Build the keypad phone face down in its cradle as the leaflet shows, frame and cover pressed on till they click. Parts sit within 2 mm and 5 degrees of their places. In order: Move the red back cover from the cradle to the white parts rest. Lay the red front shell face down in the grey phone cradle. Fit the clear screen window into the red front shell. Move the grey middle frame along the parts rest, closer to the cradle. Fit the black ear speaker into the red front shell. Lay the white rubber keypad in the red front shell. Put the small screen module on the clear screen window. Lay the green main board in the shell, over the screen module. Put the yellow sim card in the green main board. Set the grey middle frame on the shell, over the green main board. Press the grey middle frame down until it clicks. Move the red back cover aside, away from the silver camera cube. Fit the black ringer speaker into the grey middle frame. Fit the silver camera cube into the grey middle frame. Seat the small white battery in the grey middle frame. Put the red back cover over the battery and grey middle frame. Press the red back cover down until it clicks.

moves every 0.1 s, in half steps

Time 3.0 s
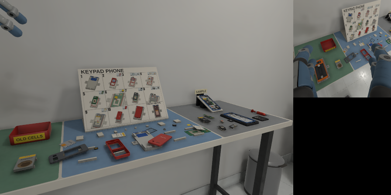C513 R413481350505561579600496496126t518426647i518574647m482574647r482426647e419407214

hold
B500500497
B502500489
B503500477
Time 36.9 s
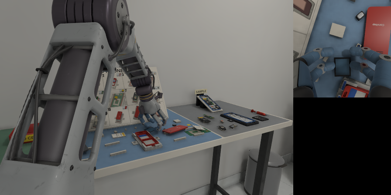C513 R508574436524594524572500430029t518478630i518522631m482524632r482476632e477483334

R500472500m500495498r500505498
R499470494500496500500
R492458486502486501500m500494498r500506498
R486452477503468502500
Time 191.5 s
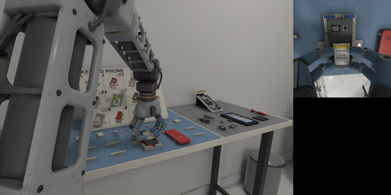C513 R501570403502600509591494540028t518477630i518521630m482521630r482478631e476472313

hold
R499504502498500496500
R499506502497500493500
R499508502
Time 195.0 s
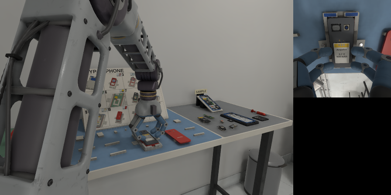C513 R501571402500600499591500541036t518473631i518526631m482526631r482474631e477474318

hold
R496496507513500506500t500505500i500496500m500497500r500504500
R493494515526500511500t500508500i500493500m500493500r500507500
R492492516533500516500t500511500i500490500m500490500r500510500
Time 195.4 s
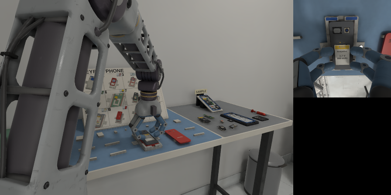C513 R500570404496600508591500541029t518478631i518523631m482524631r482477631e477473315

R493494519533500516500t500499499i500499499m500499499r500501499
R491492518534500514500t500500499i500496498m500497498r500504498
R492492516532500513500t500498500i500498500m500498500r500503500
R495494511521500508500t500503501i500496501m500496501r500504501
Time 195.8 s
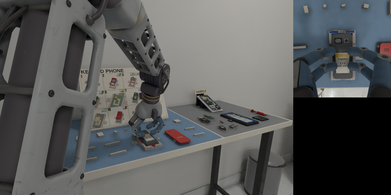C513 R498569408486594531591500541021t518480630i518517630m482519629r482482630e477471308

Rt500504501i500497501m500496501r500503501
R500502500502500501500t500505500
Rt500501499i500497499m500498499r500503499
Rt500500499i500499500m500499500r500501500
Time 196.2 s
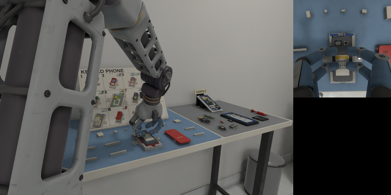C513 R498568409484593534591500541014t518485630i518514630m482515630r482485631e477470308

Ri500499500m500499500r500501500
Rt500501500i500501500
R500502500i500499499m500499499r500502499
R500506500t500502501i500501500m500500501r500499500
R500508500r500499500
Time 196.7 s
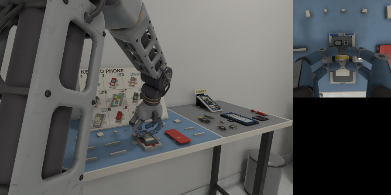C513 R498569409484593534591500541012t518486630i518514630m482514630r482487630e477470308

R500508500m500500501
R500506500
R500506500
R500508500
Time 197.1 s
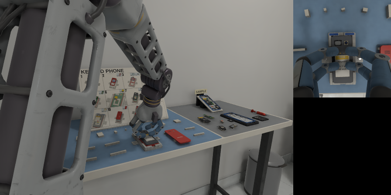C513 R498570409485593534591500541012t518486631i518514630m482514630r482486630e477470308

hold
Rr500500501
Rm500501501
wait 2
R500494500r500499502
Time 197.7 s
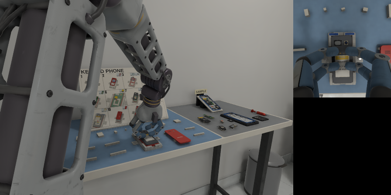C513 R498570409485593534591500541012t518486631i518514630m482514630r482486630e477471308

R500486500
R500480500
R500482500r500500499
R500488500
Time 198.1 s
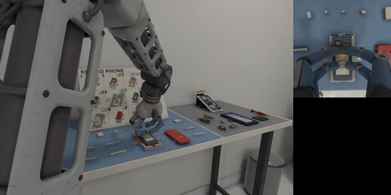C513 R498567409485593534591500541012t518486631i518514630m482514631r482485631e477470307

hold
hold
Rt500498500i500501501m500502500r500499501
Rt500494500i500505501m500505500r500495501
Rt500491500i500508500m500508500r500492500
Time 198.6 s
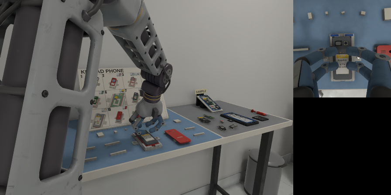C513 R498566409484593534591500541019t518482631i518517631m482517631r482483631e477470307

Rt500489501i500511500m500510500r500489500
Rt500491501i500510500m500510500r500490500
Rt500495500
Rt500498499m500503500
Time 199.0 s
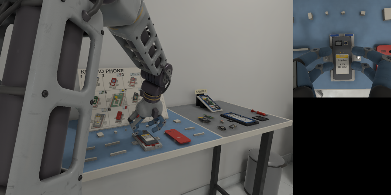C513 R498566409484593534591500541039t518472631i518528631m482528631r482472631e477470307

hold
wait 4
R500492500t500506500i500496500m500496500r500504500
R499488502t500509500i500493500m500493500r500508500
R496494510498500499500t500511500i500490500m500490500r500511500
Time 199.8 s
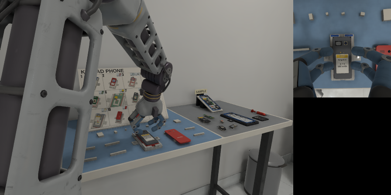C513 R498565409484593534591500541032t518477631i518525631m482525631r482475631e477470306

R491506518t500503500i500495500m500499500r500505500
R489512521497498498500t500498499i500497498m500497498r500503498
R489514521t500495500i500498500m500498500r500502500
R489514521498498499500t500499500i500495500m500495500r500504500
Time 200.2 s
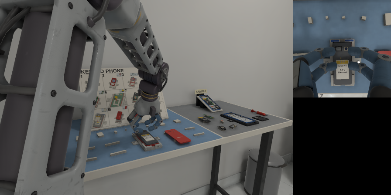C513 R496567413485593532591500542024t518479630i518519630m482520630r482481630e477471311

R490512520498500499500t500504500
R494508513498500499500t500506500m500496500
Rt500505500m500498500
Rt500501500i500497499m500497499r500503499
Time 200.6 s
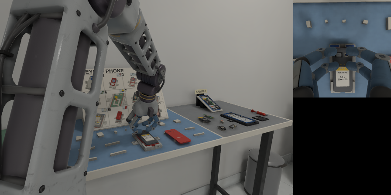C513 R494569416486594531591500542015t518483631i518515631m482515631r482485631e477472314

Rt500502498i500494497m500494497r500506497
Rt500499500i500501500m500499500r500501500
R500502500t500501501i500502501m500502501r500498501
R500506500
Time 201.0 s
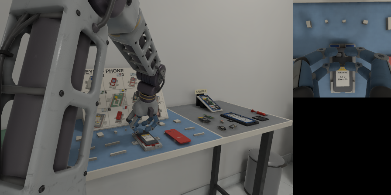C513 R494569416486594532591500542013t518484630i518514630m482513630r482487630e477472314

R500508500
R500508500
R501504498
R502502497
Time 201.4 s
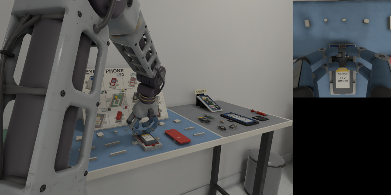C513 R494570416486594531591500542013t518485631i518514630m482515630r482485631e477473314

R502500497
R502500497
R503500495
hold
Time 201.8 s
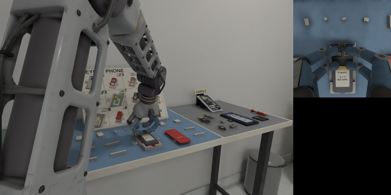C513 R495570415486594532591500542013t518485631i518514630m482515630r482485631e477472313

R502500497
R500500496
R501500498
R499498502
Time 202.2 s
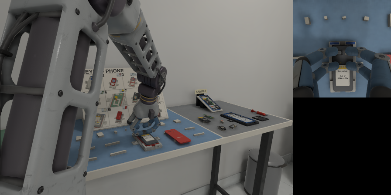C513 R495570414486594532591500542013t518485631i518514630m482515630r482485631e477472313

R498490503
R499482502
R500486500
hold
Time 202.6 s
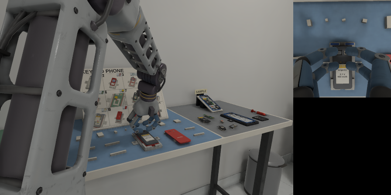C513 R495568415486594532591500542013t518485631i518514630m482515630r482485631e477472312

R500500500
hold
Rt500499500i500502500m500501500r500498500
Rt500495500i500505500m500505500r500495500
Rt500492500i500509500m500508500r500492500
Rt500493500m500508500r500493500
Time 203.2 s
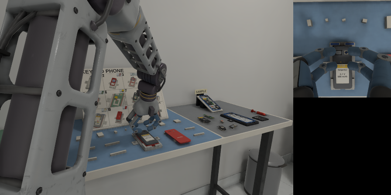C513 R495568415486594532591500542025t518479631i518520630m482520630r482480631e477472312

Rr500495500
hold
hold
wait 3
R500494500
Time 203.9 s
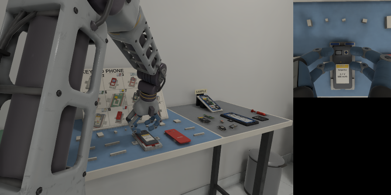C513 R495568415486594532591500542031t518476631i518524631m482524631r482476631e477472312

R500488500
R500488500
hold
hold
hold
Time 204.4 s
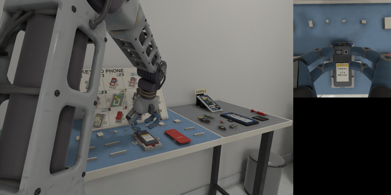C513 R495566415486594532591500542031t518476631i518524631m482524631r482476631e477472312

R505506489502500501500t500505500i500497500m500497500r500504500
R512510477503500502500t500506500i500495500m500493500r500505500
R513510471503502502500i500495500m500495500r500505500
R512510472503502502500t500503500i500495500m500495500r500505500
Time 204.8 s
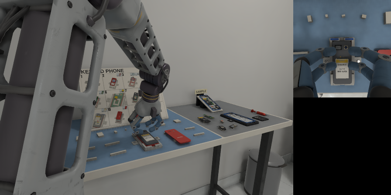C513 R497567411485593533591500541022t518482631i518520631m482519631r482480631e477471309

R508508484i500495500m500495500r500505500
R504504493t500502500i500496500r500504500
Rt500503500i500497500
Rt500501499i500497499m500497499r500503499
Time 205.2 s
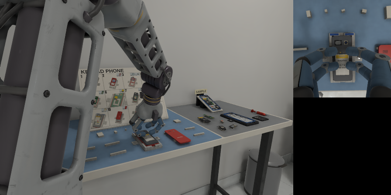C513 R498568409485593534591500541015t518484631i518515631m482515631r482485631e477470307

Ri500499500m500499500r500501500
Ri500499500m500499500r500501500
Rt500501500i500501500m500501500
R500502500
R500506500
